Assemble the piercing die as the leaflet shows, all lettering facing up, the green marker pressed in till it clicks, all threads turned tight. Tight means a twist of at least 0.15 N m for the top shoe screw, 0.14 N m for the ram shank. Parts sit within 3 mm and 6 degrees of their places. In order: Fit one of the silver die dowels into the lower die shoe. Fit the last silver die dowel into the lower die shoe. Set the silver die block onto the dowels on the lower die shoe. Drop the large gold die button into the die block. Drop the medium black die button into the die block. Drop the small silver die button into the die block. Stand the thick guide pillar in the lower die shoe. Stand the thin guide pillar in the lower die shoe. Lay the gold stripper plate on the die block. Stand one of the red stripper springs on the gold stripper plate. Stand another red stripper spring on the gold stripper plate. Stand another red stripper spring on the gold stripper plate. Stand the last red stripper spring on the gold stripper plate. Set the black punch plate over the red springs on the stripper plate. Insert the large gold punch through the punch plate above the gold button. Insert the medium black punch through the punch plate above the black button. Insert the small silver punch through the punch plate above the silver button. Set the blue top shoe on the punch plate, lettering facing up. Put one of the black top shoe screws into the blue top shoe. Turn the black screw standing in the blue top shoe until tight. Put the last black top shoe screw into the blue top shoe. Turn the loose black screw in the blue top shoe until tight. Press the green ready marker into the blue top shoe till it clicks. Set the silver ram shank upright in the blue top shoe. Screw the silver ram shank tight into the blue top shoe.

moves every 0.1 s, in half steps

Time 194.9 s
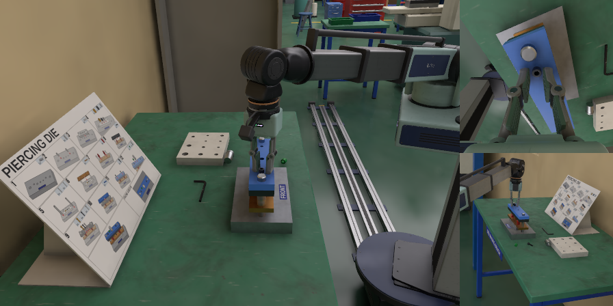C527 R515599430500600500404500529019e535547444

R489500501500360500500
R491500497500360500500
R491500495500360500500
R494500494500374500481
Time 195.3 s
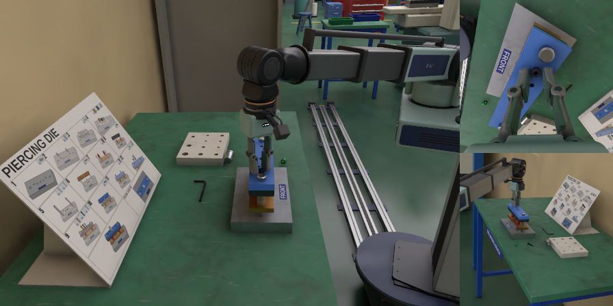C527 R514599430500600500415500448019e533547444

R499500497500452500500
R503500503500542500500
R507500504500610500500
R507500504500634500500
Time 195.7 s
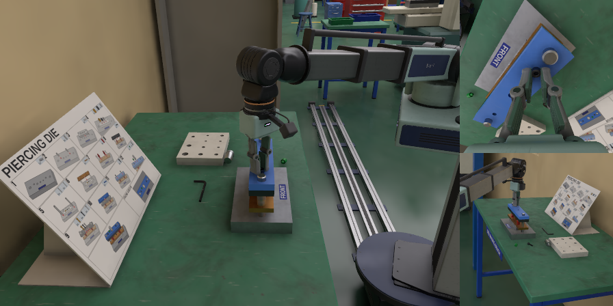C527 R514599430500600500414500449012e534547444

R509500503500640500500
R510500501500640500500
R511500499500640500500
R509500497500640500500
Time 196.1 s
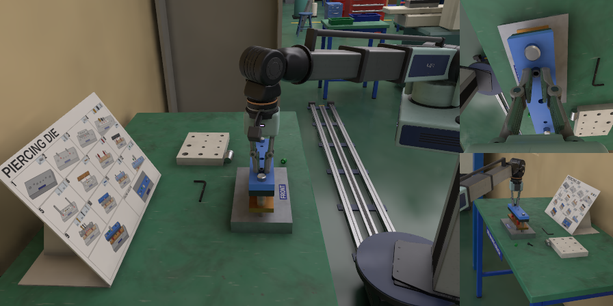C527 R515599430500600500404500529012e535547444

R510500495500640500500
R508500494500624500510
R504500499500548500507
R499500502501458498500
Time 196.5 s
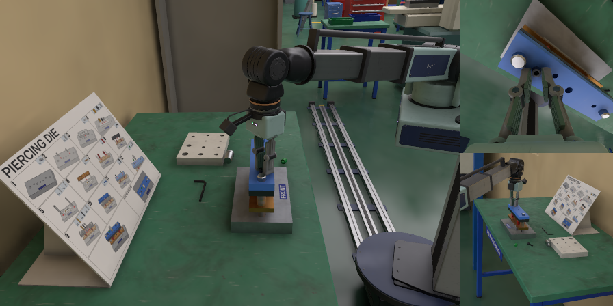C527 R516599429500600500445500584022e536547444

R494500506500392500500
R490500505500366500500
R492500504500360500500
R491498501500360500500
